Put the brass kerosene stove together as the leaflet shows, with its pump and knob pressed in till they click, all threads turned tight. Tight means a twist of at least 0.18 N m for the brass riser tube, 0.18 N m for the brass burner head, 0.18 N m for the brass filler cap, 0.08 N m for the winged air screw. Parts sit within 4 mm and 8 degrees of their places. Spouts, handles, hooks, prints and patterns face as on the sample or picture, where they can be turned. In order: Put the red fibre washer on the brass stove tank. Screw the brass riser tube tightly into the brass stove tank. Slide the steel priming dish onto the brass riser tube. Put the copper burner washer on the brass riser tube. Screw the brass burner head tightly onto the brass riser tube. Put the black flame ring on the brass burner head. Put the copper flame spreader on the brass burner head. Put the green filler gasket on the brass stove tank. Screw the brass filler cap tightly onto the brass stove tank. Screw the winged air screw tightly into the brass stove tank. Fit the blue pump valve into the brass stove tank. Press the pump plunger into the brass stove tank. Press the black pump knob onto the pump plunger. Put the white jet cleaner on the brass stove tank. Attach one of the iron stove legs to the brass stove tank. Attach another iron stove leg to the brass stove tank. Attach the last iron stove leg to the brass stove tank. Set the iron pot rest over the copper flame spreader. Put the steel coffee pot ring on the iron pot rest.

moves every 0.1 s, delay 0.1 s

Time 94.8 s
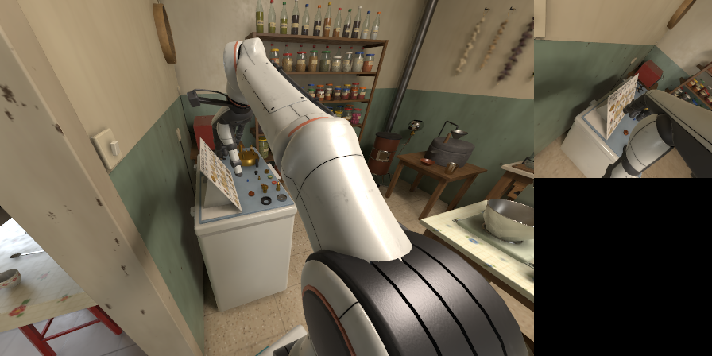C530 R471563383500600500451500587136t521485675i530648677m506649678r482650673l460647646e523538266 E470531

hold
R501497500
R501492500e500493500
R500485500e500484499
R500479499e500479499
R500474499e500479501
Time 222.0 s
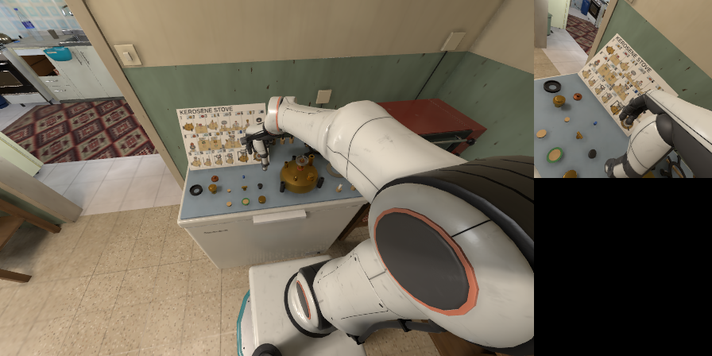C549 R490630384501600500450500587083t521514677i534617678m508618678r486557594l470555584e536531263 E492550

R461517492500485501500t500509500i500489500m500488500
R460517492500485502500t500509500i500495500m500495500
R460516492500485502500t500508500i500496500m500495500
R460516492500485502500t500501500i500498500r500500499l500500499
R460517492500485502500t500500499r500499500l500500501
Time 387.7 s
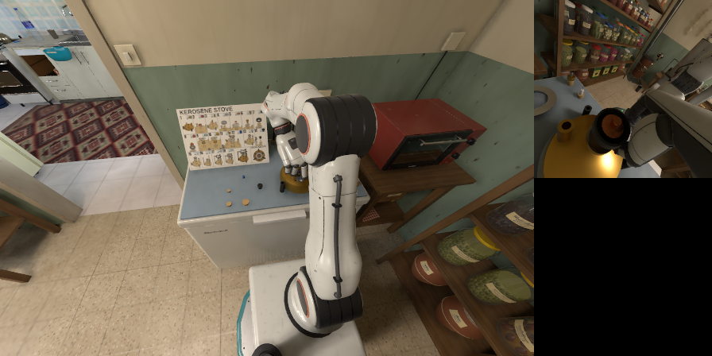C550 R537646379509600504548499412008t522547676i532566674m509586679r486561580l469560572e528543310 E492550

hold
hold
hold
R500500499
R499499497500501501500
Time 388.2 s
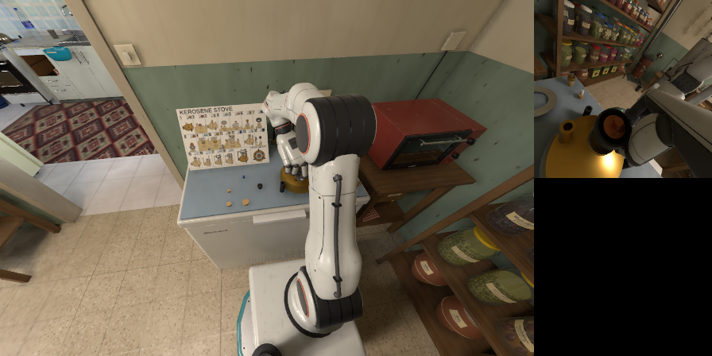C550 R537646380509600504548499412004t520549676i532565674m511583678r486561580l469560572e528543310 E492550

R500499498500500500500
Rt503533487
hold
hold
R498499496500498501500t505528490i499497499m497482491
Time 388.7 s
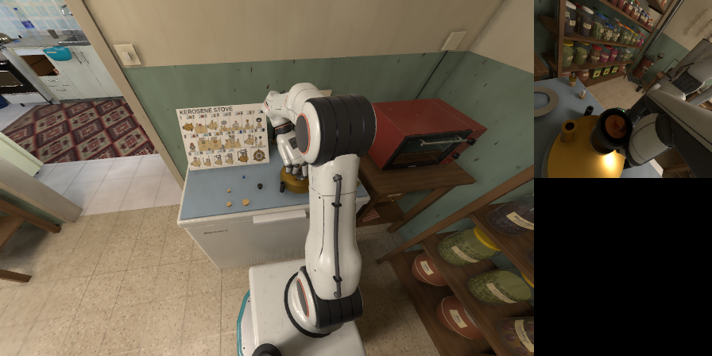C550 R537646380509599504548499412001t518550675i531562673m510582678r486561580l469560572e528543310 E492550

R497499495500494501500t502512497i500499500m499492497
R497499494500492501500t500499500i500501500m501500500
R497497495499492501500i500502500m501501500
R498490496t499498500i500503500m500502500l499500500
R498481496500498500500t499498500m500503500l500500501
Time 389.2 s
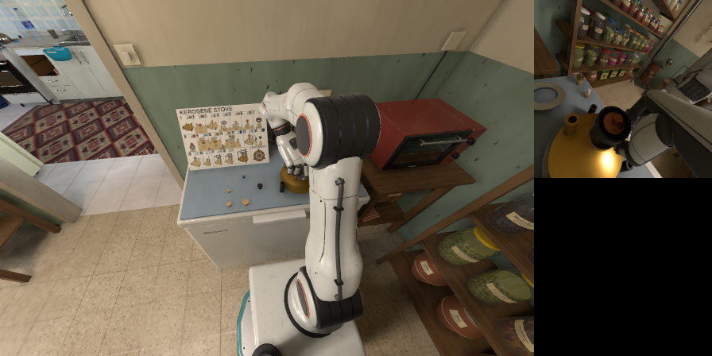C550 R537645379507600505558500419005t519548676i531564673m511584679r486561579l469560572e528541306 E492550

R498469499500497500500t500496500i501504500m500505500l501500500
R498461500499495501500t501498500i502512502m499503500r500497504l501499502
R495455502498493502500t502500500i502516503r500498504l501497507
R489453503498491503500i502515504m499499500r500497509l502495506
R478457506498490503500t502501501i501510503r500500506l501498507
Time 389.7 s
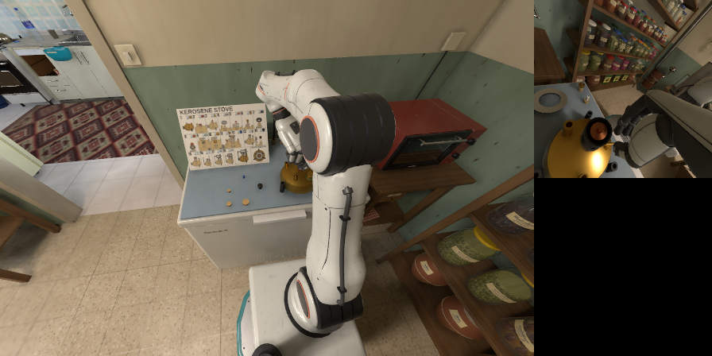C550 R534623380504600504567500426017t520546676i533580676m510587678r486559585l469557578e528538300 E492550

R469467508498491502500r500499504l500501504
R465477510498492502500i500503501r500500503l500501504
R466484509498493502500r500500503
R472490507499494501500r500500503l501499503
R477492506499495501500r500500503l501499501
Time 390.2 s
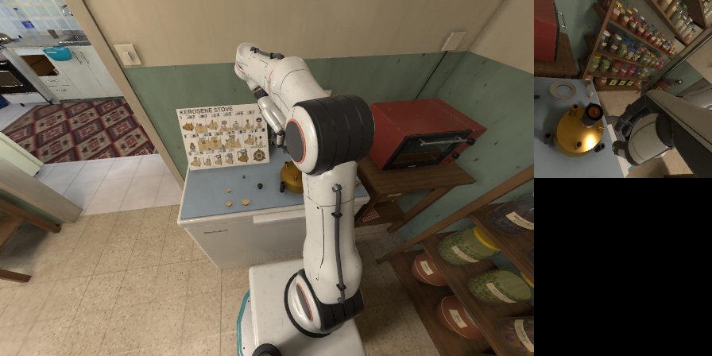C550 R517611385501600500577500436019t521546677i534586678m509587678r486558591l469556584e522541304 E492550

R484494504499496501500l501499501
R491496502500498501500r500499502
R497498500
R500498500
hold
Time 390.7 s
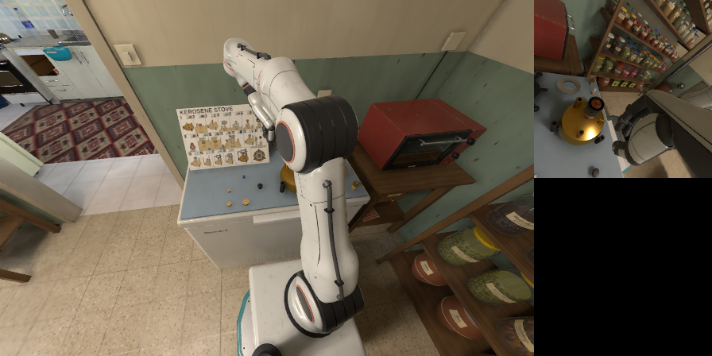C550 R511610387500600500579500439019t521546677i534586678m509587678r486557594l470555585e520542307 E492550

hold
Ri500501500
Rt500494501i500510502m499495496
Rt500475503i498530504m498480479
Rt500454502i496547502m498474453
Rt501449498i492549497m499484441
Rt501461495i493534494m501497452
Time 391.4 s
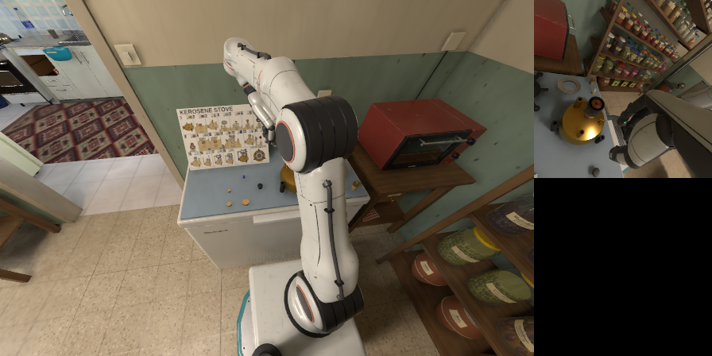C550 R511610387500600500579500439059t521513680i531624682m507562644r486557594l470555585e520542307 E492550

Ri492516495m502501474
Rt500492498m501500490
hold
hold
hold
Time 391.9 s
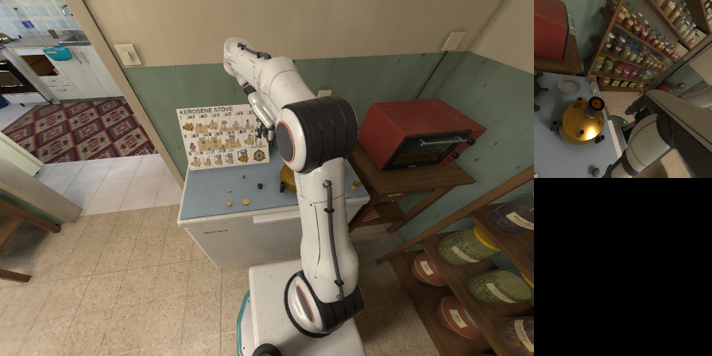C550 R511610387500600500579500439099t521484675i522647677m509562606r486557594l470555585e520542307 E492550

R498498499500498500500t500504501i500495501
R495498500500496500500t500510501i500490501
R491504501500493500500t500512501i500487501
R489512502500490500500t500513500i500491499
R488517502500487500500t500512500i500491499
R488519502501486500500t500513500i500489500
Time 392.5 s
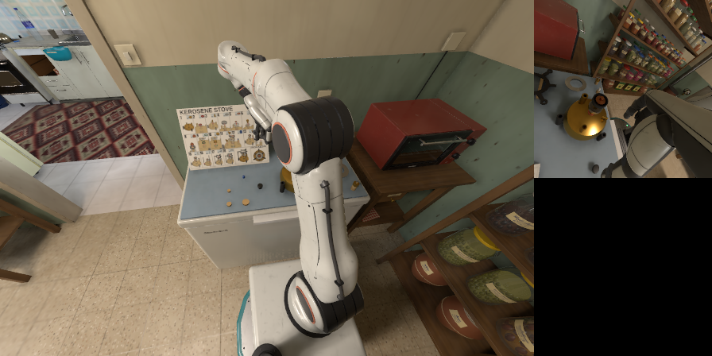C550 R507613388500600499586500449077t522499677i522632678m509562606r486557594l470555585e518543306 E492550

R487520502501486501500t500513500i500487500
R487520502501485501500t500512500i500487500
R487520502501485500500t500511500i500488495
R487520502501485500500t500510496i500488487
R487520502501485501500t499509490i501488480
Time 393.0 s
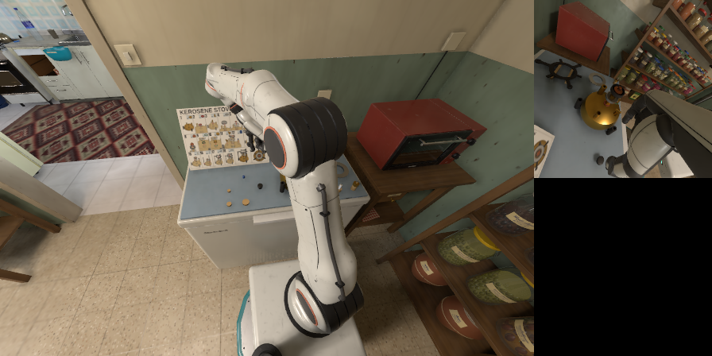C550 R499625390500600499597500475048t522518677i522611675m509562606r486557594l470555585e515542304 E492550

R487520502501485501500t501510483i502489484
R488520502501486500500t501507485i501495491
R488520502501486500500i501497497
R488520502501485501500t501505494i500497500
R487520502501485501500i500497500
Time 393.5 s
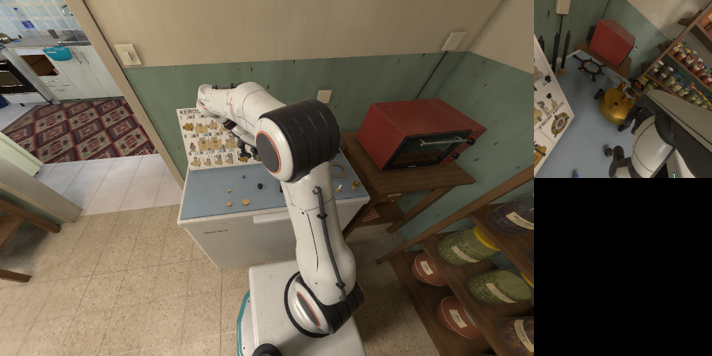C550 R492637392500600499600500502029t523530658i524599656m509562606r486557594l470555585e512542302 E492550

R487520503501485501500
R487520503501485500500t500502499
R488520503501485500500t500502500
R488520502501486501500t500503500
R488520502501486501500
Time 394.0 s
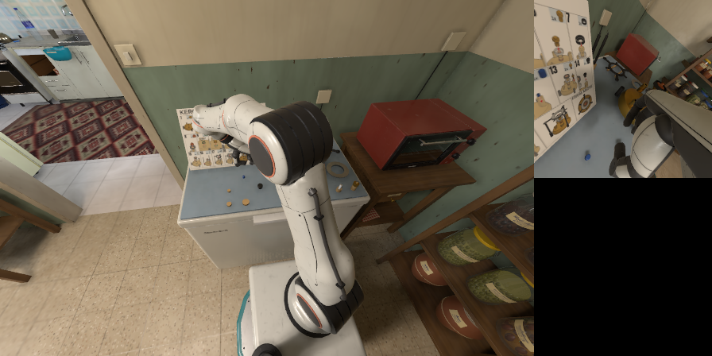C550 R484649394500600500595500530023t523535655i524597656m509562605r486557594l470555585e510543302 E492550

R488520503501485501500
R488521503500485500500
R488520503500486500500
R490519502501488501500
R493518501501491501500
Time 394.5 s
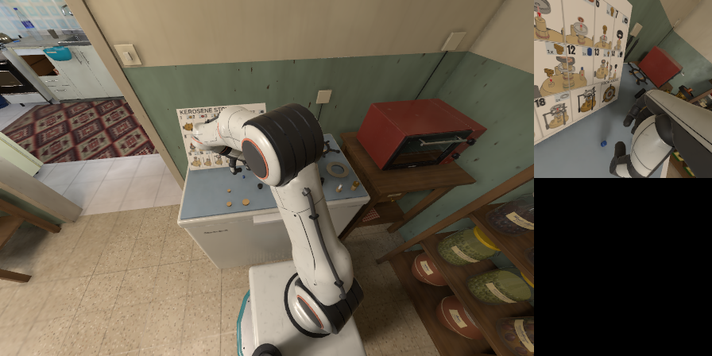C550 R476660396500600499584500555021t523537655i524597656m509562605r486557594l470555585e507544303 E492550

R496516500501494501500
R498513501501496501500
R500509500
R501506499
hold
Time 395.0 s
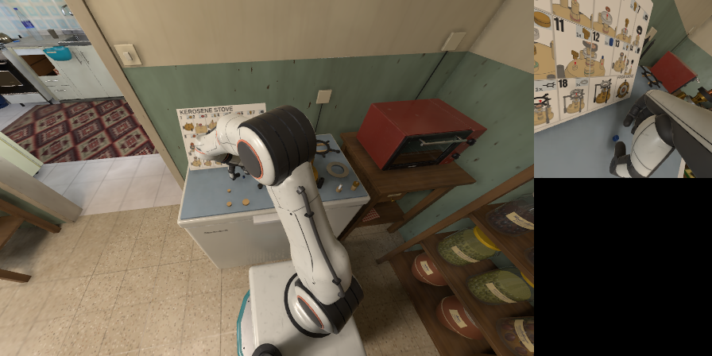C550 R474668396500600500579500562021t523537655i524597656m509562605r486557594l470555585e505546304 E492550

R502500499
hold
hold
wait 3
R501498500
hold
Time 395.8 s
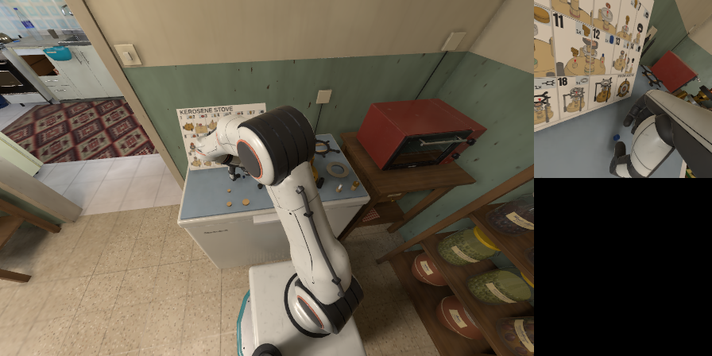C550 R474669396499600500579500562021t523537655i524597656m509562605r486557594l470555585e505546304 E492550

hold
hold
R502504500t501504500i501495500
R502508500500500499500
R502511500i501495500
R501511500t500502500i500495500
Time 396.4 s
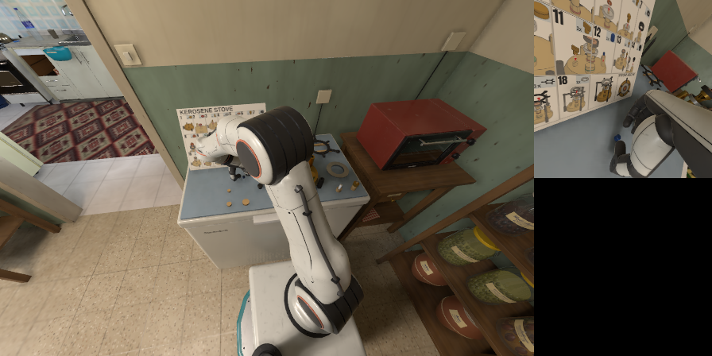C550 R474671397500600500579500562016t524540655i525593657m509562605r486557594l470555585e504547306 E492550

R502509499t500502500i500495500
R502506499t500502500i500495500
Rt500503500i501495500
Rt500503500i501495500
Rt500504500i501494500
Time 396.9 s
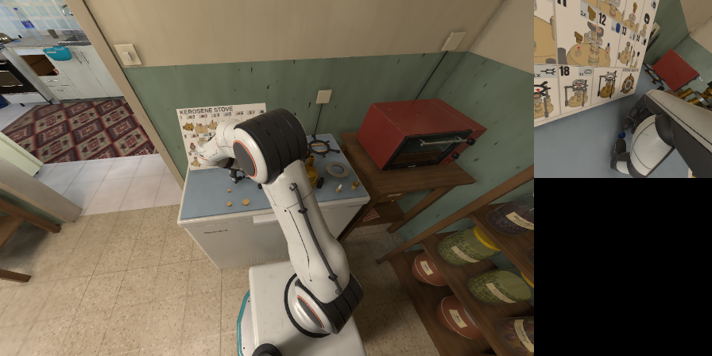C550 R475675397500600500579500562010t524543655i525587657m509562605r486557594l470555585e503548307 E492550

Rt500504500i500494500
Rt500504500i500494500
Rt500504499i500494499
Rt500504499i501494499
Rt500500499i500498499
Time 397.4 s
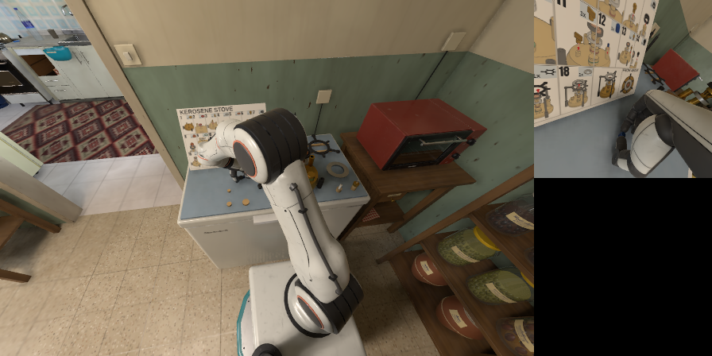C550 R475675397500600500579500562001t524549655i526579657m509562605r486557594l470555585e503548307 E492550

Rt501502499i501497498m500500497r500501497l500501498
Rt501503498i501497497m500500495r500500496l501500496
Rt501505498i501495498r500500496
Ri500496499m500500495r500500496l501501496
Rt500504499m500500496r500500496l501501496
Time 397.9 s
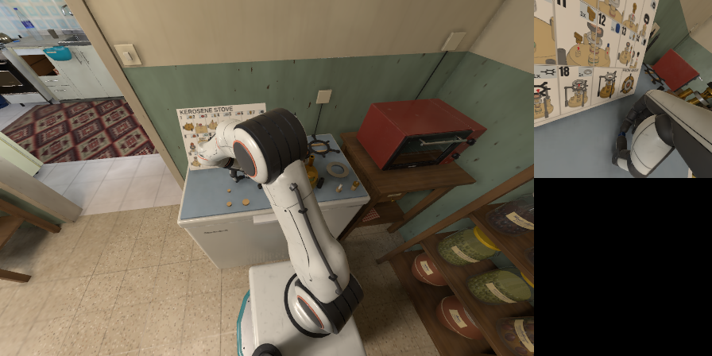C550 R475675397500600500579500562000t525549654i527578657m509562600r486557590l470555581e503548307 E492550

Rm500500496r500500496
Rm500500496r500501496l500501497
Ri501496498m500500496r499501496l500501497
hold
Rm500501497r499502498l500501498
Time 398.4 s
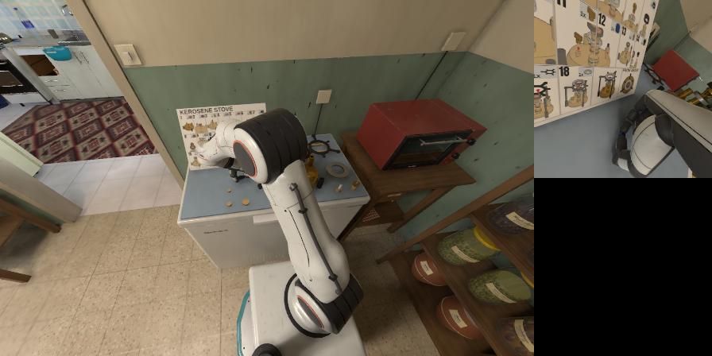C550 R475675397500600500579500562000t524549655i526578657m509562594r486558584l470558576e503548307 E492550

R501498499
R504489500500499500500
R509480500500497500500r500501499
R520472501500491501500
R530469501500486501500
